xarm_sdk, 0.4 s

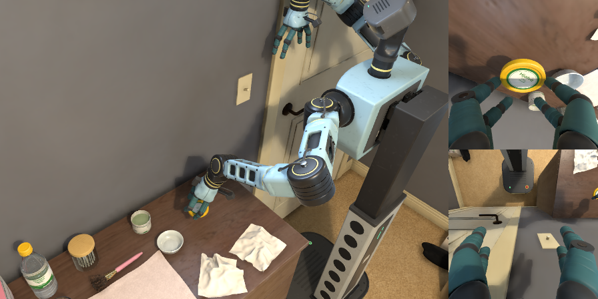R 341 68 479, 0 0 -100, 0 100 0, 112, tips 19 -66 131, 19 66 131, -19 66 131, -19 -66 131. L 266 551 92, 33 28 -90, -65 76 0, 66, tips 19 40 131, 19 -42 131, -19 -25 130, -19 26 130. Camera -372 1034 1051, 54 -52 -67, -66 -75 5
right.set_servo_cartesian([340.9, 67.6, 478.5, -180.0, -0.1, -179.9])
right.set_gripper_position(850)
right.move_thumb(18.6, -65.8, 131.2)
right.move_index(18.6, 65.7, 131.2)
right.move_middle(-18.6, 65.7, 131.2)
right.move_ring(-18.6, -65.7, 131.2)
left.set_servo_cartesian([265.6, 550.6, 91.8, -179.8, 25.7, -139.6])
left.set_gripper_position(501)
left.move_thumb(19.1, 40.2, 131.1)
left.move_index(18.6, -41.8, 130.9)
left.move_middle(-18.6, -25.5, 130.3)
left.move_ring(-18.6, 26.4, 130.4)

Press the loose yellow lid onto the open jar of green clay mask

right.set_servo_cartesian([341.8, 69.1, 478.1, -180.0, 0.0, -180.0])
left.set_servo_cartesian([321.7, 637.0, 107.2, -179.8, 25.9, -137.7])
left.set_gripper_position(387)
left.move_thumb(19.1, 30.3, 130.8)
left.move_index(18.6, -26.5, 129.9)
left.move_middle(-18.6, -25.3, 130.4)
left.move_ring(-18.6, 26.3, 130.4)
